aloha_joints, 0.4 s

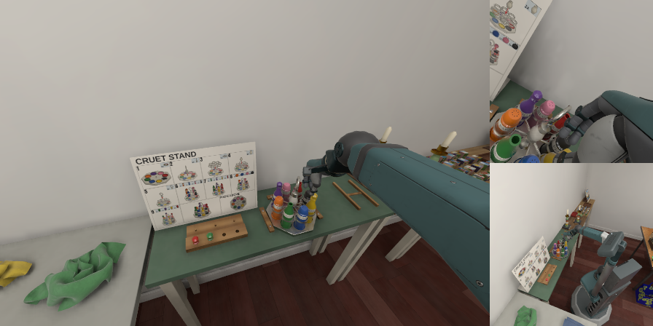R joints -25 -7 105 45 0, 475 209 205, 0 0 -100, 91 42 0, 20, tips 14 29 125, 25 63 126, 7 65 125. Torso joints 399. Base. Camera 19 214 571, 74 38 -55, 46 -89 0
[-0.434, -0.128, 1.837, 0.782, -0.002, 0.21, 0.014, 0.029, 0.125, 0.025, 0.063, 0.126, 0.007, 0.065, 0.125, 0.399, 0.000, 0.000, 0.000]

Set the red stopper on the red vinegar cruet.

[-0.647, -0.202, 1.922, 0.777, 0.002, 0.32, 0.015, 0.025, 0.125, 0.024, 0.069, 0.125, 0.006, 0.069, 0.125, 0.399, 0.000, 0.000, 0.000]
